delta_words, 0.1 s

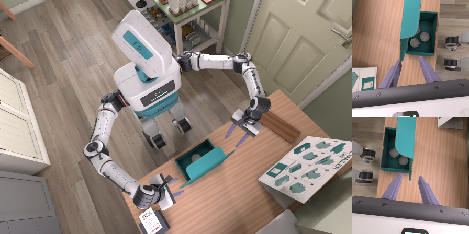R -75 929 60, 38 91 19, 48 -2 -88, 50. L 200 932 274, -29 91 -29, -71 0 70, 54. Base. Camera 1954, -8 91 40, 100 9 0

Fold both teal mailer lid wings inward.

R right 0 tipaway 0 L right 15 up 2 near 25 tipnear 1 cw 8 close 4
